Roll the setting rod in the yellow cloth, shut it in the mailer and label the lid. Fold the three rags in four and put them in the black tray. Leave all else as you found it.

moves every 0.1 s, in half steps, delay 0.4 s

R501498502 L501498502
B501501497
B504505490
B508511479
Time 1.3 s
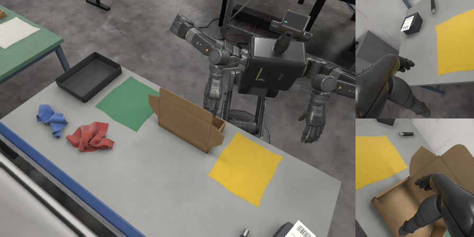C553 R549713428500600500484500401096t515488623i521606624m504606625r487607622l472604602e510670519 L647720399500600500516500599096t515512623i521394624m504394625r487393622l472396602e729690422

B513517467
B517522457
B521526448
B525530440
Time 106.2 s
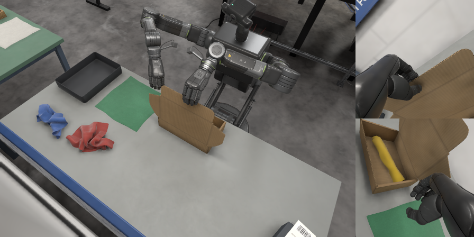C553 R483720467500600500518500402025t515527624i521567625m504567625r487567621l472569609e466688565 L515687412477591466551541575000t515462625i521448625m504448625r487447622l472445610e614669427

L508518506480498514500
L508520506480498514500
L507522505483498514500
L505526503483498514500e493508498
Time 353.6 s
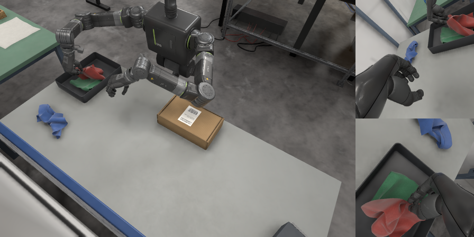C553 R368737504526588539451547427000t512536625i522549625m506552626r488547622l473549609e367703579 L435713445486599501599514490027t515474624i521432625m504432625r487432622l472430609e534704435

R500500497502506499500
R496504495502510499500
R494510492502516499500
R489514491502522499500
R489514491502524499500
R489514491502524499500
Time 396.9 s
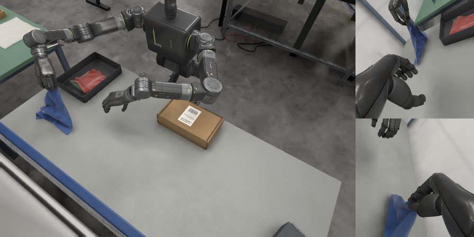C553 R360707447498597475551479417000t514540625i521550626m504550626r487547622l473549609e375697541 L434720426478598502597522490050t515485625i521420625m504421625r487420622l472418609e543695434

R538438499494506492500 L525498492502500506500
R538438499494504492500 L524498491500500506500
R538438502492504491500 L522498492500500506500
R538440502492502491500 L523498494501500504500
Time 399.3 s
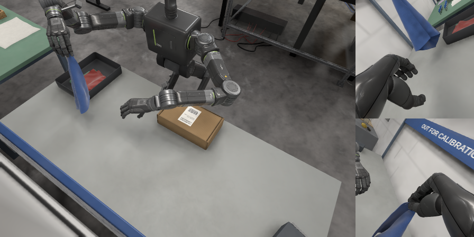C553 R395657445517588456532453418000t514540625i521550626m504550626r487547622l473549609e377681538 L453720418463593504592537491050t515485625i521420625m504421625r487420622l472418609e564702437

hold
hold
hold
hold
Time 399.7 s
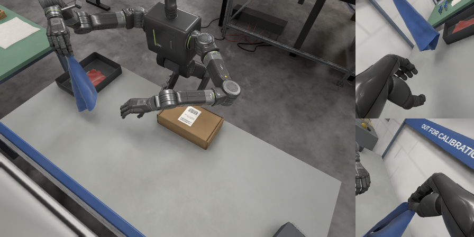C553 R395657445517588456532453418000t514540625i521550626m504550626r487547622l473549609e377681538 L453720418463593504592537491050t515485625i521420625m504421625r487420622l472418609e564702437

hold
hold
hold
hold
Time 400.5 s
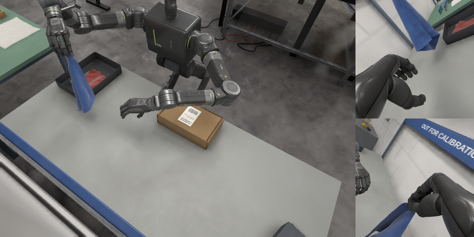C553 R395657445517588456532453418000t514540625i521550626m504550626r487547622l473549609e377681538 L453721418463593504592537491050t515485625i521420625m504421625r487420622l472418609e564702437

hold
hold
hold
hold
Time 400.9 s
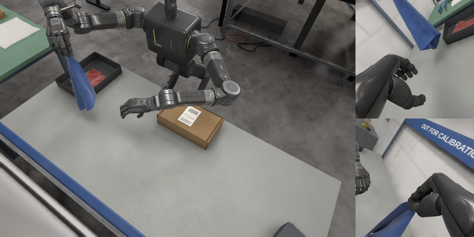C553 R395657445517588456532453418000t514540625i521550626m504550626r487547622l473549609e377681538 L453721418463593504592537491050t515485625i521420625m504421625r487420622l472418609e564702437

hold
hold
hold
hold
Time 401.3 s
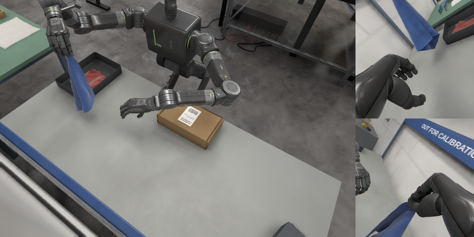C553 R395657445517588456532453418000t514540625i521550626m504550626r487547622l473549609e377681538 L453721418463593504592537491050t515485625i521420625m504421625r487420622l472418609e564702437

hold
hold
hold
hold
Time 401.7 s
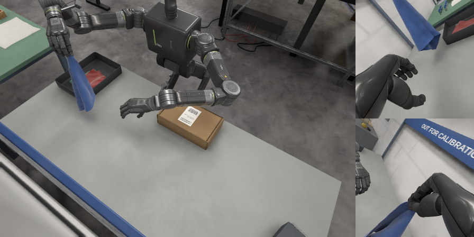C553 R395657445517588456532453418000t514540625i521550626m504550626r487547622l473549609e377681538 L453721418463593504592537491050t515485625i521420625m504421625r487420622l472418609e564702437

hold
hold
hold
hold
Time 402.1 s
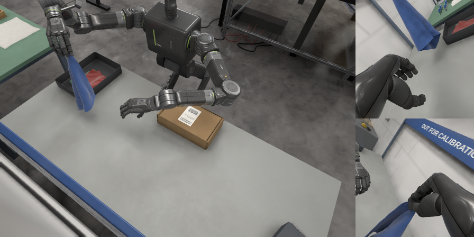C553 R395657445517588456532453418000t514540625i521550626m504550626r487547622l473549609e377681538 L453721418463593504592537491050t515485625i521420625m504421625r487420622l472418609e564702437

hold
hold
hold
hold
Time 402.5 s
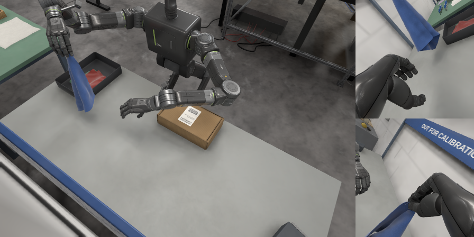C553 R395657445517588456532453418000t514540625i521550626m504550626r487547622l473549609e377681538 L453721418463593504592537491050t515485625i521420625m504421625r487420622l472418609e564702437

hold
hold
hold
hold
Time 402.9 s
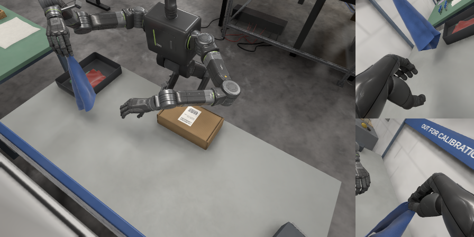C553 R395657445517588456532453418000t514540625i521550626m504550626r487547622l473549609e377681538 L453721418463593504592537491050t515485625i521420625m504421625r487420622l472418609e564702437

hold
hold
hold
hold
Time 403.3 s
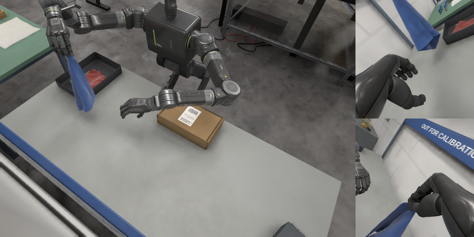C553 R395657445517588456532453418000t514540625i521550626m504550626r487547622l473549609e377681538 L453721418463593504592537491050t515485625i521420625m504421625r487420622l472418609e564702437

hold
hold
hold
hold
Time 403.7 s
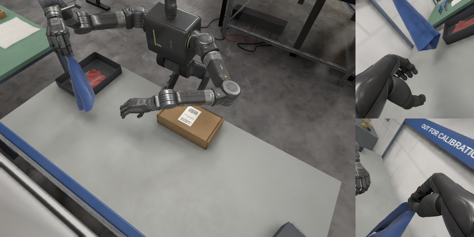C553 R395657445517588456532453418000t514540625i521550626m504550626r487547622l473549609e377681538 L453721418463593504592537491050t515485625i521420625m504421625r487420622l472418609e564702437

hold
hold
hold
hold
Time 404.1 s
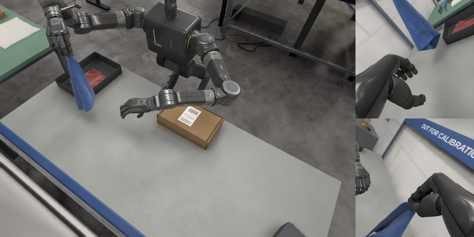C553 R395657445517588456532453418000t514540625i521550626m504550626r487547622l473549609e377681538 L453721418463593504592537491050t515485625i521420625m504421625r487420622l472418609e564702437

hold
hold
hold
hold
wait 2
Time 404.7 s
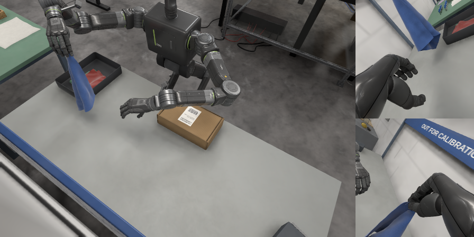C553 R395657445517588456532453418000t514540625i521550626m504550626r487547622l473549609e377681538 L453721418463593504592537491050t515485625i521420625m504421625r487420622l472418609e564702437

hold
hold
hold
hold
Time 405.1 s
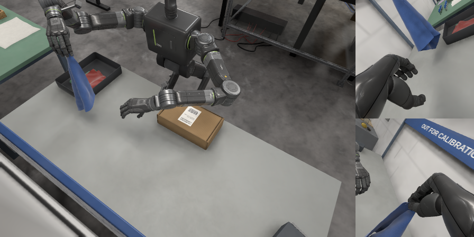C553 R395657445517588456532453418000t514540625i521550626m504550626r487547622l473549609e377681538 L453721418463593504592537491050t515485625i521420625m504421625r487420622l472418609e564702437

hold
hold
hold
hold
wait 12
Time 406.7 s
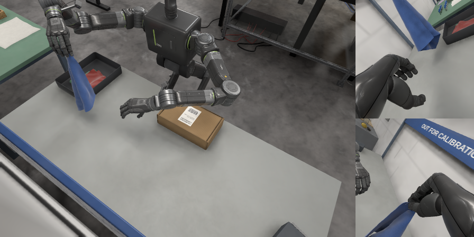C553 R395657445517588456532453418000t514540625i521550626m504550626r487547622l473549609e377681538 L453721418463593504592537491050t515485625i521420625m504421625r487420622l472418609e564702437

hold
hold
hold
hold
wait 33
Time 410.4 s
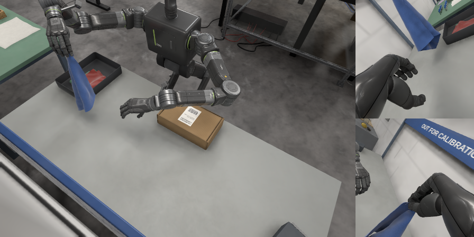C553 R395657445517588456532453418000t514540625i521550626m504550626r487547622l473549609e377681538 L453721418463593504592537491050t515485625i521420625m504421625r487420622l472418609e564702437

hold
hold
hold
hold
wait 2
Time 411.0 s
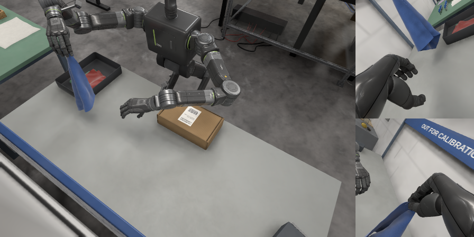C553 R395657445517588456532453418000t514540625i521550626m504550626r487547622l473549609e377681538 L453721418463593504592537491050t515485625i521420625m504421625r487420622l472418609e564702437

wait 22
R501496502500504500500 L500496503503496500500
R503496500500510500500 L495496504506490500500
R506496500500518500500 L494494505510484502500
R506494500497524500500 L491494505511480501500e506488500
R506494498497526500500 L491494505513478503500e503488500
R506494498498526501500 L490494506513476503500e503488500
R506494498498526501500 L490496506514476501500
R506494498497526500500 L490496506513476500500
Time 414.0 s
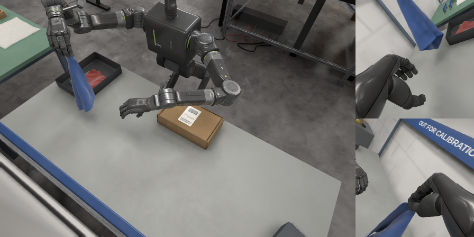C553 R395656444514588455526453416000t514540625i521550626m504550626r487547622l473549609e377681539 L452720419462592505592538498050t515485625i521420625m504421625r487420622l472418609e564702438

R505496496499526498500 L490494506511478501500
R507496496500526500500 L490494506513478503500
R507494496498526501500 L491494505513476503500
R507494496498526501500 L491496505513476503500
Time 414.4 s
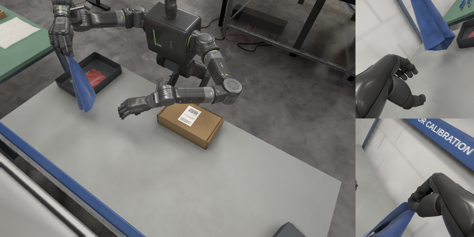C553 R396656443505588452510452413000t514540625i521550626m504550626r487547622l473549609e376680541 L450720419460591507591538517050t515485625i521420625m504421625r487420622l472418609e565699438

R506494498498526501500 L490494506513476503500
R506494498498526501500 L490494506514478501500
R507496496499526498500 L490496506513478500500
R506496495499526498500 L490496506513476500500
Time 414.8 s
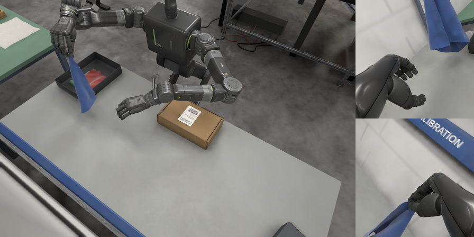C553 R397655442496587451493451413000t515540625i521551626m504550626r487547622l473549609e377677541 L448719420458590509586537535050t515485625i521420625m504421625r487420622l472418609e565698437

R505494496498526501500 L490494506513476503500
R506494498498526501500e517474486 L490494506513476503500
R506494498498526501500 L490496506514476501500
R507494496498524501500 L490494506514476501500
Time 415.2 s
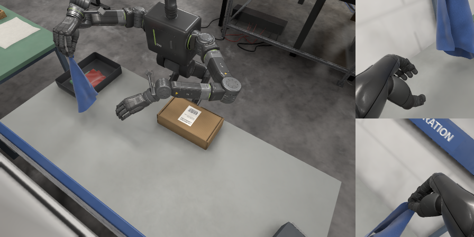C553 R398654441487587452477450416000t515540625i521551626m504550626r487547622l473549609e379674538 L445718421455589510578533553050t515485625i521420625m504421625r487420622l472418609e563697437

R506496495498524501500 L490496506511478501500e481494495
R506496495498526501500 L490494506511478501500
R505494496500526500500 L490494506511476501500
R506492498500526500500 L490496506514476501500
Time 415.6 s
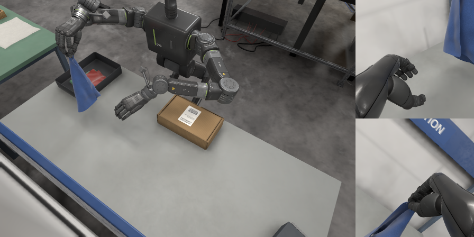C553 R398654440478586455462449423000t515540625i521551626m504550626r487547622l473549609e382669535 L443718422452587511567528568050t515485625i521420625m504421625r487420622l472418609e560697436

R505494496498526501500 L490496506514478501500
R506496495500524503500 L488496507514478501500
R505496496500524503500 L490494506511476501500
R505494496498526501500 L488494507511476501500
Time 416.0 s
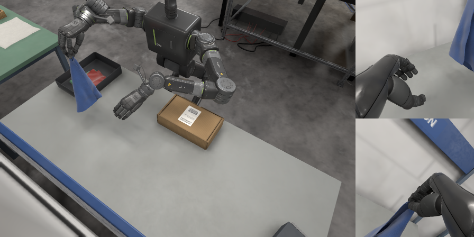C553 R399653438470586459449449431000t515540625i521551626m504550626r487547622l473549609e387666531 L441717422450586510555522581050t515485625i521420625m504421625r487420622l472418609e557696435

R505494496498526501500 L490494506511476501500
R506494495498526501500 L490496506514478501500
R505496496498526501500 L490494506514478501500
R505496496500524500500 L488494507511478501500
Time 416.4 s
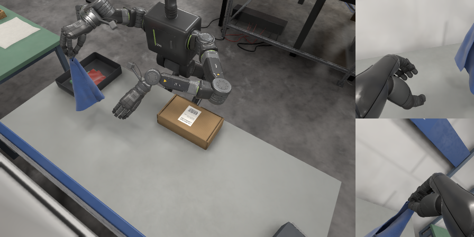C553 R400653437462585465438448441000t515540625i521551626m504550626r487547622l473549609e393662526 L438717423447584510540514591050t515485625i521420625m504421625r487420622l472418609e551696435

R503494497500520500500 L491494508508482501500
R503496500498514501500 L494496505507486499500e482490500
R501496502498508501500
hold
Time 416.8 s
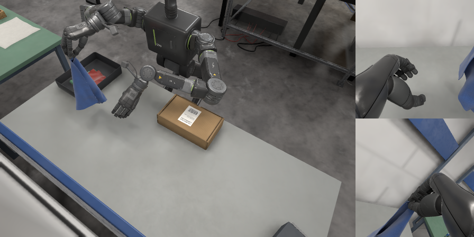C553 R401652436455585472428447454000t515540625i521551626m504550626r487547622l473549609e401660520 L436716424444583510524505597050t515485625i521420625m504421625r487420622l472418609e545696434

L500500503500500500500
hold
L500498503
hold
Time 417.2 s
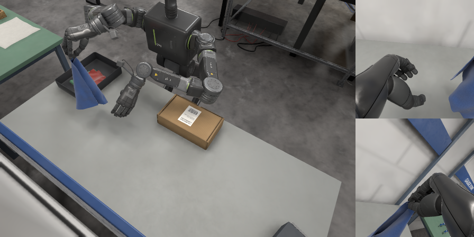C553 R401652435452585476424447463000t515540625i521551626m504549626r487547622l473549609e406658517 L435715424443582508514500599050t515485625i521420625m504421625r487420622l472418609e542695434

hold
hold
hold
hold
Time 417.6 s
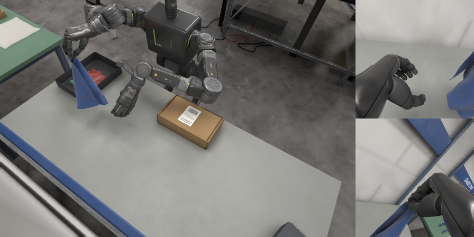C553 R401651435452585476424447463000t515540625i521551626m504549626r487547622l473549609e406658517 L434716424443582508514500599050t515485625i521420625m504421625r487420622l472418609e542695434

hold
hold
hold
hold
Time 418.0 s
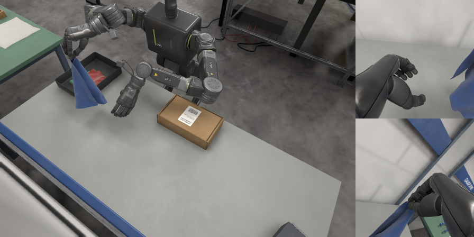C553 R401651435452585476424447463000t515540625i521551626m504549626r487547622l473549609e406658517 L434716424443582508514500599050t515485625i521420625m504421625r487420622l472418609e542695434

hold
hold
hold
hold
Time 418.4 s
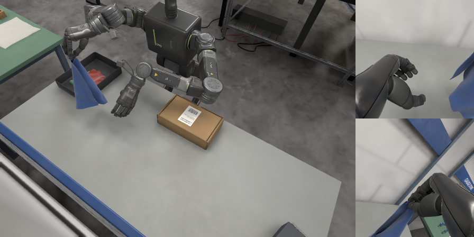C553 R401651435452585476424447463000t515540625i521551626m504549626r487547622l473549609e406658517 L435716424443582508514500599050t515485625i521420625m504421625r487420622l472418609e542695434

hold
hold
hold
hold
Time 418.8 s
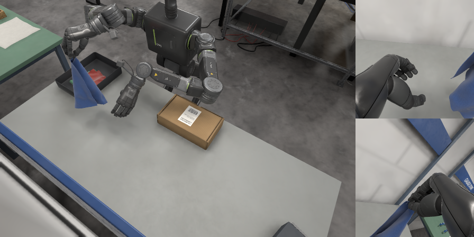C553 R401651435452585476424447463000t515540625i521551626m504549626r487547622l473549609e406658517 L435716424443582508514500599050t515485625i521420625m504421625r487420622l472418609e542695434

hold
hold
hold
hold
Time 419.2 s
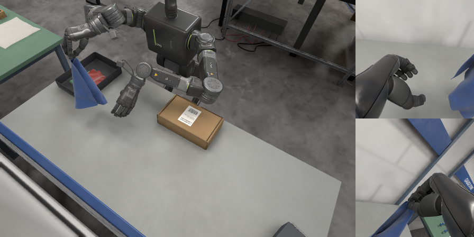C553 R401651435452585476424447463000t515540625i521551626m504549626r487547622l473549609e406658517 L435716424443582508514500599050t515485625i521420625m504421625r487420622l472418609e542695434

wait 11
L492498506
L484498509
L472500510
L465500511
L462500514
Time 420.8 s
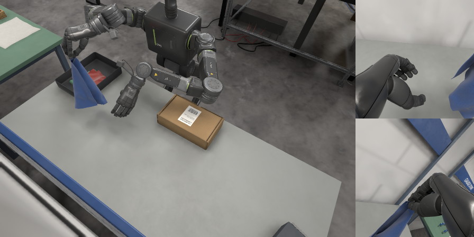C553 R401651435452585476424447463000t515540625i521551626m504549626r487547622l473549609e406658517 L434716424443582508514500599050t515485625i521420625m504421625r487420622l472418609e542695434

L462498514
R501498504 L462498514
L463498512
L471500512
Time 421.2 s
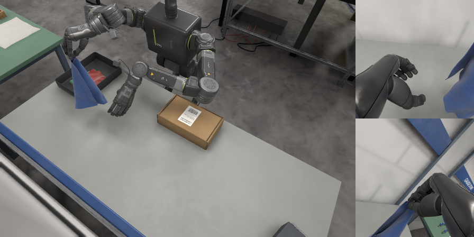C553 R401651435452585476424447463000t515540625i521551626m504549626r487547622l473549609e406658517 L429716426443582508514500599050t515485625i521420625m504421625r487420622l472418609e536695434

L478498508
L490498506
hold
hold
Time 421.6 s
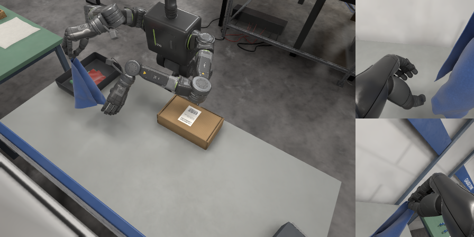C553 R401651435452585476424447463000t515540625i521551626m504549626r487547622l473549609e406658517 L422716428443582508514500599050t515485625i521420625m504421625r487420622l472418609e528695435

hold
hold
hold
L496498501500496500500t500498500i500502500m500502500r500502500l500503500e493492501
